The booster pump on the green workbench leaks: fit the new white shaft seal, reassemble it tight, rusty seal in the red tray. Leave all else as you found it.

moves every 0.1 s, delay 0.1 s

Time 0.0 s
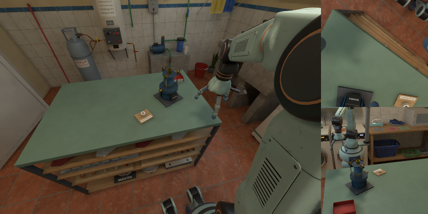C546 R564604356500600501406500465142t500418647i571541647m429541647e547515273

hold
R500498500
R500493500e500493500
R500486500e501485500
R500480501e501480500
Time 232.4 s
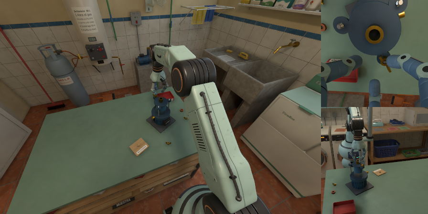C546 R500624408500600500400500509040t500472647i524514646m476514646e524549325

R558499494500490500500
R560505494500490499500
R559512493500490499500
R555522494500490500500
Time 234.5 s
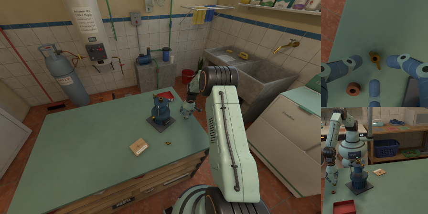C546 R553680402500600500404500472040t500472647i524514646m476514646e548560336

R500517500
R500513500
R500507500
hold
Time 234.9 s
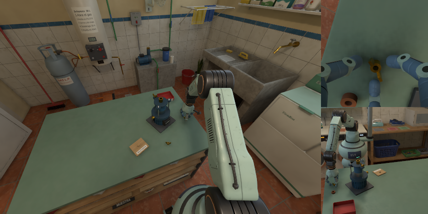C546 R553687402500600500404500470040t500472647i524514646m476514646e548565338

hold
Rt500505500i496498500m503498500
hold
Rt500505500i496498500m504498500
Rt500505500i496498500m504498500
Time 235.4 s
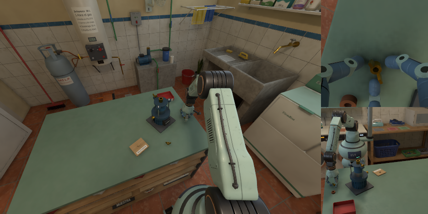C546 R553688402500600500404500471034t500475647i522513646m478513646e548565339

Rt500505500i496498500m504498500
Rt500505500i496498500m504497500
Rt500505500i496497500m504497500
Rt500505500i496497500m504497500
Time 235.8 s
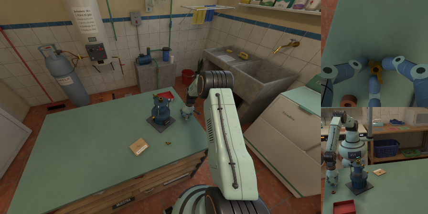C546 R553688402500600500404500471024t500481647i517510646m482511646e548565339

Rt500505500i496497500m504498500
Rt500505500i496498500m504498500
R500501500t500499500i500500499m504498500
Ri500500499m505498500
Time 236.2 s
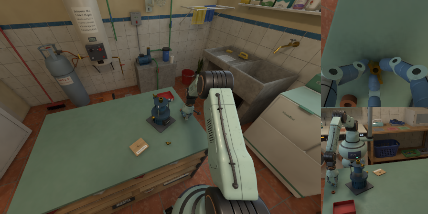C546 R553687402500600500404500471015t500486647i515508647m486508647e548565339

Rt500503499i497498499m502499499
Rt500507498i492495497m506497497
Rt500511496i487493494m509495494
Rt500511494i485492492m512493492
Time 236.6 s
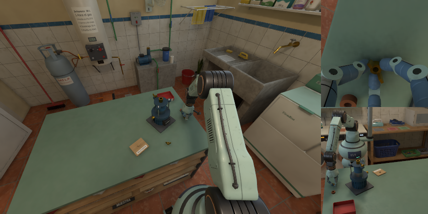C546 R553687402500600500404500471013t500486647i515509647m488507647e548565339

R500499500t500511495
R500490500i487491493
R500477500t500510495m511494494
R499462500500499500500
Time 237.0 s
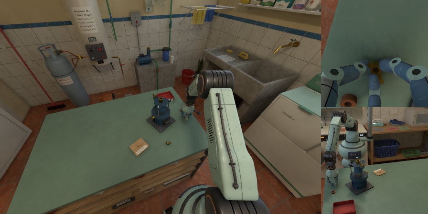C546 R553686402500600500404500471011t500487647i514509647m489506646e548564338

R498449500
R496443499
R494441499500499500500
R491441500499497500500
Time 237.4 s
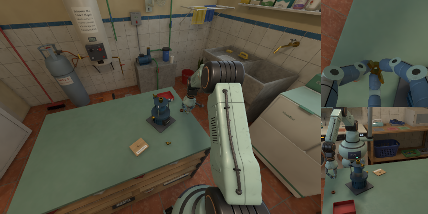C546 R552665402500600501405500470011t500488647i514508647m489507646e548552331

R488441500499496500500
R482444500500495500500
R476447500500494500500
R469453499499492500500i486492492
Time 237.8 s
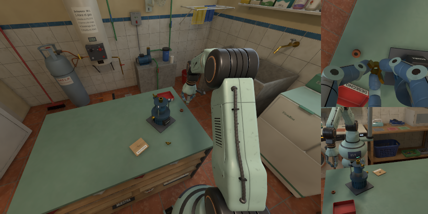C546 R546640402500600501407500464011t500488647i514508647m490507646e545540322

R463460499499490500500
R456472499500488500500
R452482499500487500500
R457494499499489500500
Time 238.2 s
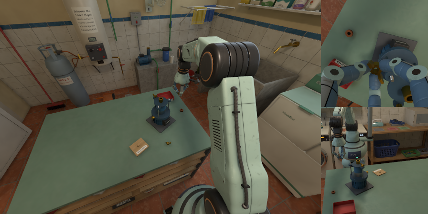C546 R530622402500600501413501451011t500488647i514509647m489507646e538536318

R468504500499492501500
R481511500500495501500
R492514500
R498509500
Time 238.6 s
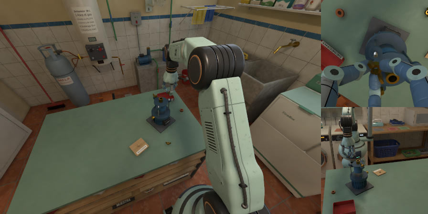C546 R516623401500600500420500440011t500488647i513509647m489507646e532538318

R500503500
Ri486491492m510494495
hold
R500501500
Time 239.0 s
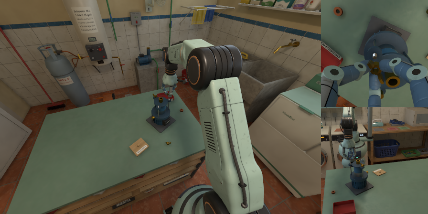C546 R515625401500600500420500440011t500488647i513509647m489507646e532539319

R501509500500499500500
R501516501
R501516501
R500514500
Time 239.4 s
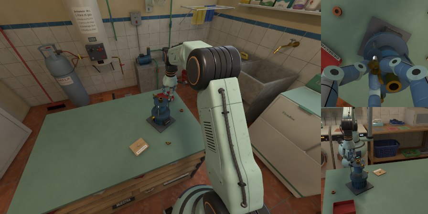C546 R515629402500600500421500439011t500488646i513509647m489507646e532540320

R500512500
R500510500500504500500
R501506500500522500500
R501502500500541500500
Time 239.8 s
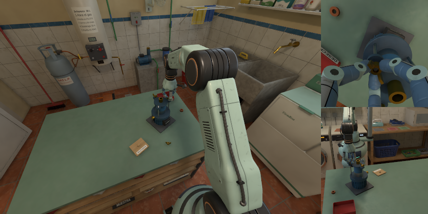C546 R515634402500600500419500441011t500488647i513509647m489507646e532541321

R501501499500550500500
R501501499500549500500
R501501499500532500500
R500501500
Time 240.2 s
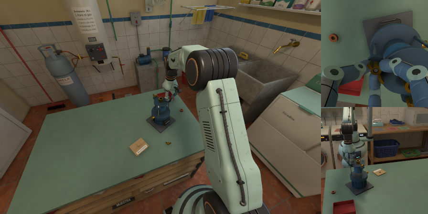C546 R516634402500600500400500504011t500488646i513509646m489507646e532541321

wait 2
Rt500505498i493495497m505497498
R500500500t500501500i499500500m501500500
Rt500498500i502501500m498501500
R500498500t500496500i503502500m496502500
R500487500t500488499i509505499m490505499
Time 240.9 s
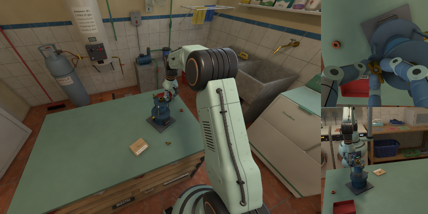C546 R516634402500600500401500513014t500486647i515510647m488508647e532541321

R500476499t500484499i512506499m488507500
R500475495500499500500t500489500i507503500m491505500
R500483489500497500500t500496500
R499489472500492500500
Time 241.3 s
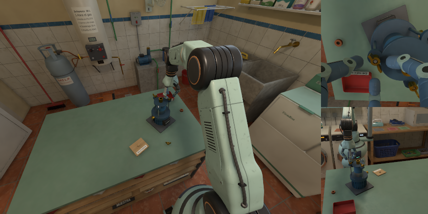C546 R516626401500600500401500513039t500472646i525515646m478513646e532538319

R498495454500487500500
R498501442500483500500
R498508438499482500500
R498519440499482500500
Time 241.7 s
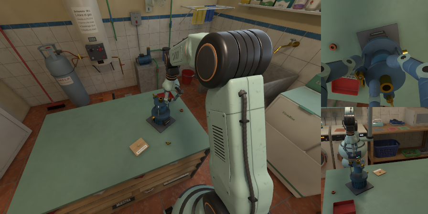C546 R515624383500600501400500495040t500472646i525514647m476514646e534527305

R498529445499483500500
R499539452499486500500
R499547460499489500500
R499554470499491500500
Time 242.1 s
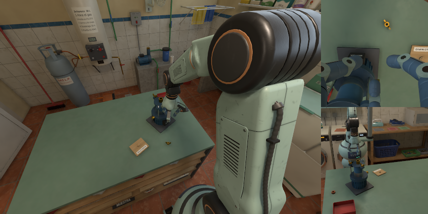C546 R514636359500600501404500470040t500472646i525514647m476514646e534520293

R499558478499493500500
R499560486500496500500
R500558492500498500500
R500547495500499500500
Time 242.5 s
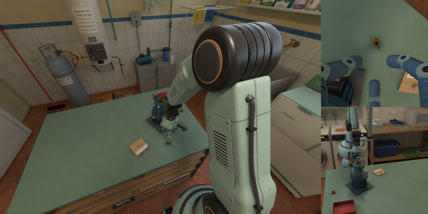C546 R514661349500600500408500460040t500472646i525514647m476514646e530526302

R500535498
R500518500
hold
hold
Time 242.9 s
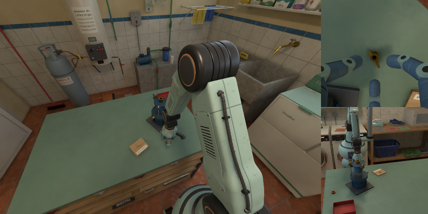C546 R514677347500600500409500459040t500472646i525514647m476514646e526535313

hold
R500506501500498500500
R499512502500496500500
R499517502
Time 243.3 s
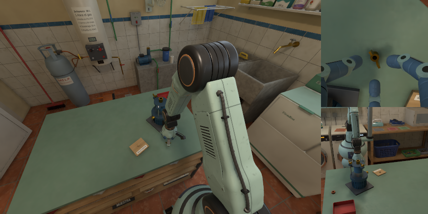C546 R514678348500600500409500459040t500472646i525514647m476514646e525536314

R500518501
R501516500
R500513500
R500508500
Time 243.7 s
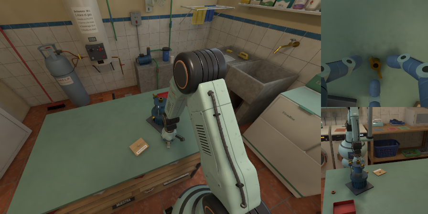C546 R514686348500600500410500456040t500472646i524514647m476514646e524541319

hold
hold
hold
Rt500504500i496497500m504498500
hold
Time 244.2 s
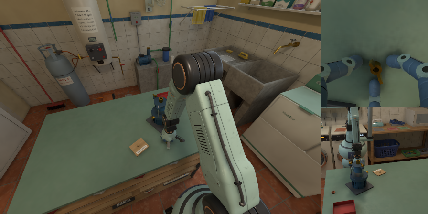C546 R514688348500600500410500456040t500472646i525514647m476514646e523543320

Rt500504500i495497500m503498500
Rt500504500i495498500m504497500
Rt500504500i495498500
Rt500504500i495497500m504498500
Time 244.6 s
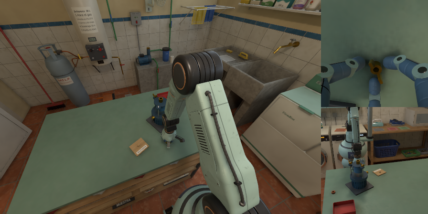C546 R514688348500600500410500456030t500477646i519511647m480512646e523543320

Rt500504500i495497500m504498500
Rt500504500i495497500m504498500
Rt500504500i495497499m504498500
Rt500504500i499499499m504497500
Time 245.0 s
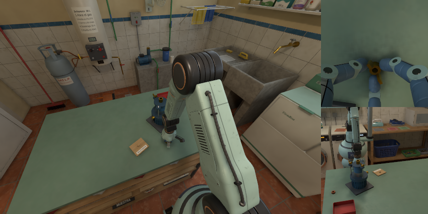C546 R514688348500600500410500456019t500482646i514508647m484509647e523543320

Rt500505500m499500500
Rt500502499i494496497m504498498
Rt500504497i488493494m509496495
Rt500507496i484491492m513494493
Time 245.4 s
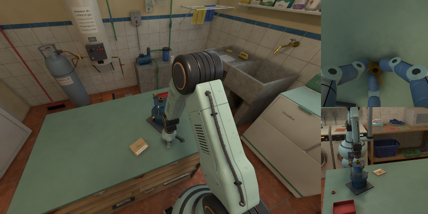C546 R514688348500600500410500456015t500485647i514508647m486508647e523543320

R500494500i486493493m512496494
R500483500
R500469500m512498495
R499456500t500506497
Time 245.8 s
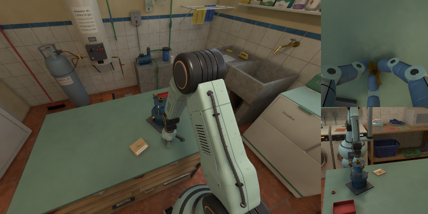C546 R514684348500600500410500456012t500486645i512507646m487506645e524540317

R499447502
R498442505500499500500
R497442508
R495442511499498500500
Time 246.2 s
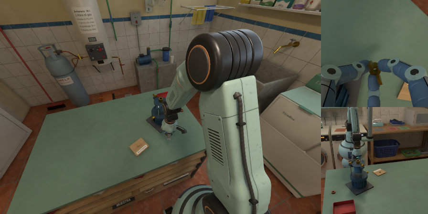C546 R513662349500600501410500456012t500486645i513507647m487506646e529526303

R493444515499497500500
R490445521500497500500m512499495
R487450528500496499500
R484457534499495499500
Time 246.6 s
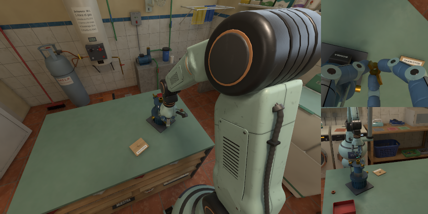C546 R510636356500600501412500453012t500486645i513507647m487506646e533519291

R481467542499494500500
R479479547500493500500
R479489546500493500500
R483500537500494501500
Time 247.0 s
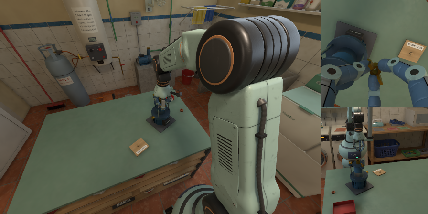C546 R502621373500600500417500445012t500487645i513507647m488507646e530523298

R488508525501496501500
R495513513501498500500
R498512504
hold
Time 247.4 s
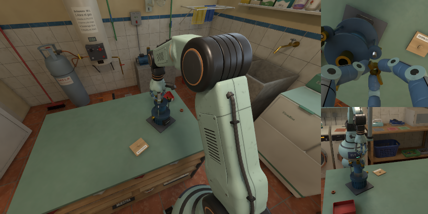C546 R497623384500600500420500440012t500487645i513507647m488507646e526531307

R500501500
Rt500505498i486493492m512499495
hold
R501505499
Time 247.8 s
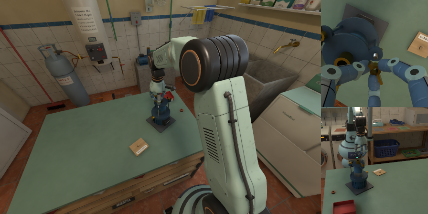C546 R497625384500600500420500440012t500487645i513507647m488507646e526531308

R501513499
R501517499
R500516500
R500512500
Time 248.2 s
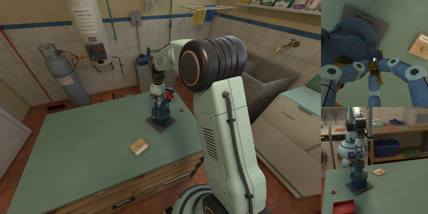C546 R497630384500600500420500440012t500486645i513507647m488507646e526532309

R500511500
R500508500500512500500
R501504500500532500500
R501502500501547500500
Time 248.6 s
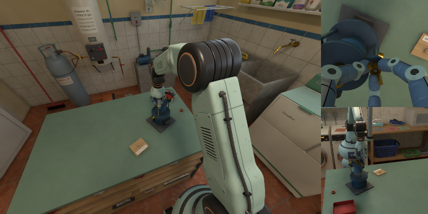C546 R497634384500600500416500445012t500487645i513507647m488507645e525533311

R501502499501551500500t501504498i484494492m511499495
R501501499500541500500
R500502500499520500500
R500502500
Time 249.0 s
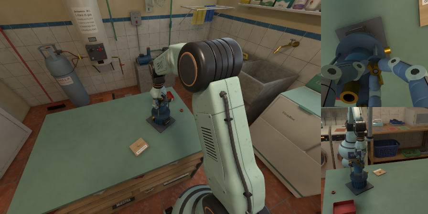C546 R498634384500600501400500509012t500487645i513507647m488508645e525533310

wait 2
R500501500t500502499i492497496m506499498
R500500500t500499500i499500500m501500500
Rt500498500i502501500m498501500
R500498500t500496500i503502500m496502500
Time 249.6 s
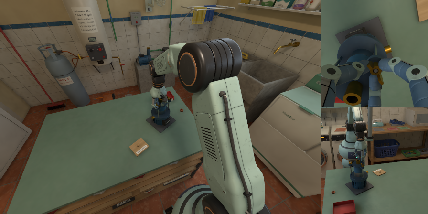C546 R497634384500600500401500514014t500486645i514508647m488508646e525533311

R500487499t500489500i509506499m490506500
R500475499t500474500i520512499m479512500
R496473499t500466501i527516500m472516501
R489479498t500464501i531518500m467518501
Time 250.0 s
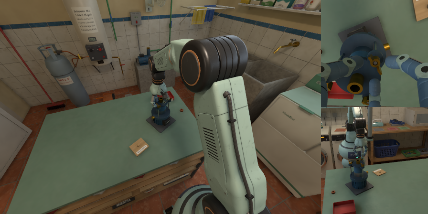C546 R497627384500600500401500514047t500467646i527516646m474516646e526531309

R473485495t500465500i533519500m466519500
R459492492t500470500i530517500m470517500
R455499491i519511499m481511499
R459505492500499500500t500491500
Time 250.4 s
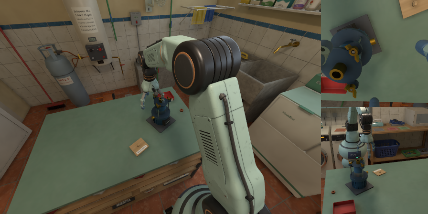C546 R484621381500600500401500514138t500423647i567538648m433538648e522531307

R475511495
R491513498t500499500
R499509500
R500503500
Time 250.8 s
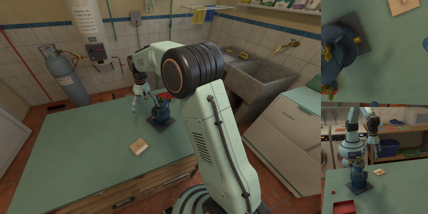C546 R475626379500600500401501513142t500418647i570540647m429541647e516534308

hold
hold
R498506506
R495512511
R496518509
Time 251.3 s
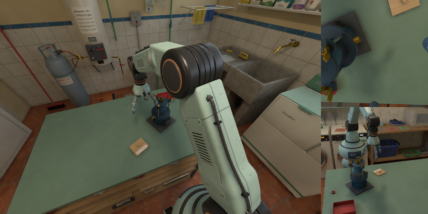C546 R474627380500600500401500513142t500418647i570540647m429541647e515535309

R498520504
R497514507
R496504514
R499501517
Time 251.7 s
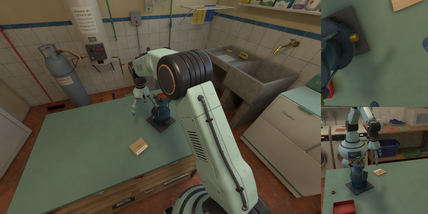C546 R473634384500600500401500513142t500418647i570540647m429541647e513540313

R505500516
R512500512
R516500507t500499499
R517500499t500497499
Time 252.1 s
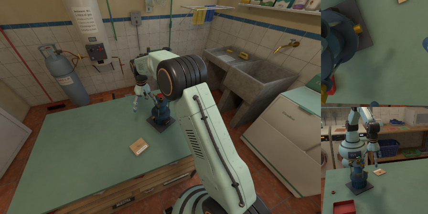C546 R475634390500600500401500513142t500420648i570540647m429541647e514544317

R516500492t500495498
R512500486
R505500482t500494497
R496500481
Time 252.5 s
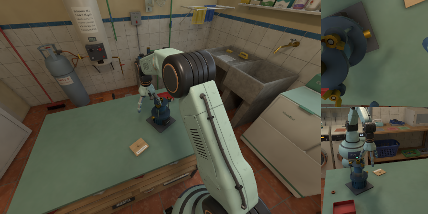C546 R481635388500600500401500512142t500420647i570540647m429541647e517540314

R489500484500501500500
R484500491
R482500499t500502501
R483500507t500504502
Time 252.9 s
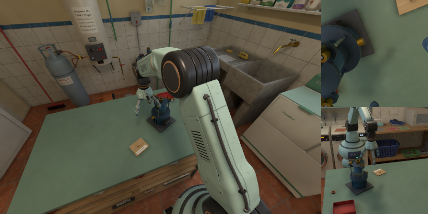C546 R477634382500600500401500513142t500413644i570540647m429541647e516537311

R487500513t500505503
R495501517t500507503
R503501519t500506503
R510501516
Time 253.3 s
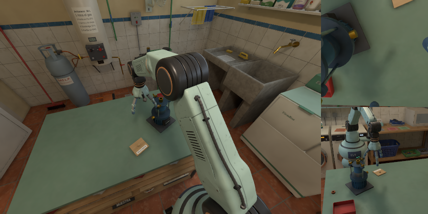C546 R472634386500600500401500514142t500416646i570540647m429541647e513542315

R516500511
R518500502
R518500495t500497498
R514500488t500495498
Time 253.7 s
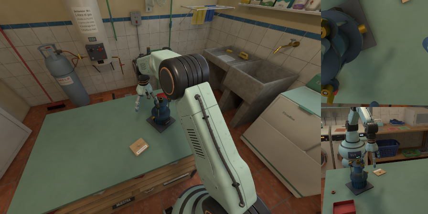C546 R478635390500600500401500513142t500423649i570540647m429541647e515543317

R508500483t500493497
R499500480t500493497
R492500481
R485500488t500498499
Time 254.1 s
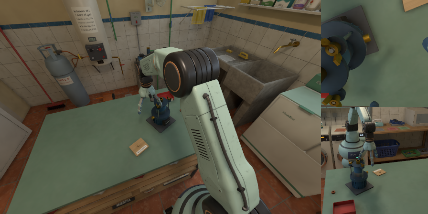C546 R481635385500600500401500512142t500417646i570540647m429541647e517538313

R482500496
R483500504t500503502
R485500511t500505502
R492500517t500506503
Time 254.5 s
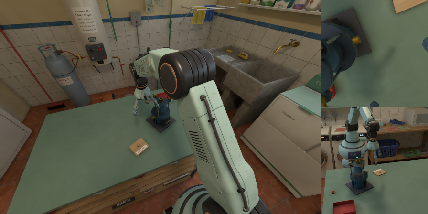C546 R474635383500600500401500513142t500412644i570540647m429541647e514539312

R499501519t500506503
R508501518t500506503
R514501513t500503501
R517500505t500499499
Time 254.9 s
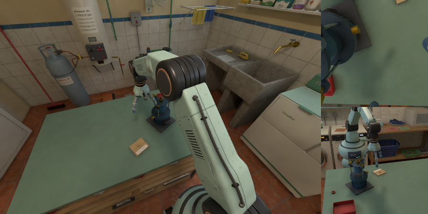C546 R474635389500600500401500514142t500420648i570540647m429541647e513544317

R519500497t500496498
R515500489t500494498
R510500484t500492497
R502500481t500493497
